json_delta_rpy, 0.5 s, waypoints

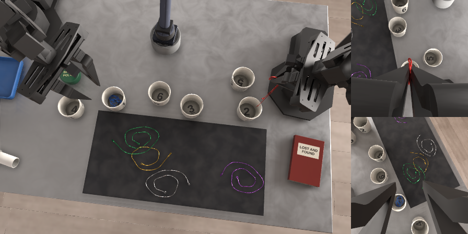R 315 -61 330, 12 43 -90, 97 -24 1, 31. L 187 311 279, -6 -41 -91, -99 14 0, 0. Camera 451 153 831, -23 -7 -97, -24 97 -1

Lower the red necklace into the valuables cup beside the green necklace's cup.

{"right": {"position": {"x": 0.7, "y": 0.9, "z": 0.7}, "rotation": {"roll": 0.2, "pitch": 0.0, "yaw": 0.0}}, "left": {"position": {"x": -0.5, "y": 0.9, "z": -11.4}, "rotation": {"roll": -0.1, "pitch": -0.1, "yaw": 0.0}}}
